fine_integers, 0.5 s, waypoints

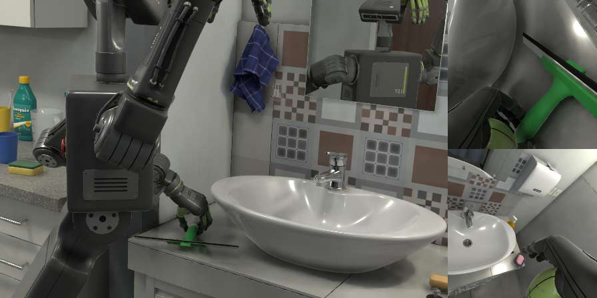R 292 47 625, 0 0 -100, 100 0 0, 96, tips 15 -12 123, 21 106 124, 4 106 125, -13 107 122, -28 104 102. L 270 373 21, 11 39 -91, -92 38 5, 21, tips 15 -27 124, 21 -63 125, 4 -64 125, -13 -59 122, -28 -60 109. Camera -35 -1349 658, 21 95 -22, 98 -21 4
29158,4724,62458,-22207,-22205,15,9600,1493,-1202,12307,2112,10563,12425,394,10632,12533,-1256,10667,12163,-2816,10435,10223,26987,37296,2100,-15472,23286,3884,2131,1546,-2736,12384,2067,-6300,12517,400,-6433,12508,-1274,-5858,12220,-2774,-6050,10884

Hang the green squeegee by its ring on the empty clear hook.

29164,4742,62456,-22201,-22201,26,9600,1492,-1201,12307,2112,10562,12425,393,10631,12533,-1256,10666,12164,-2816,10434,10224,26715,36913,3554,-15618,23246,3951,631,1811,-5460,11430,2065,-4749,11941,466,-5455,12129,-1179,-5452,12015,-2774,-5944,10883
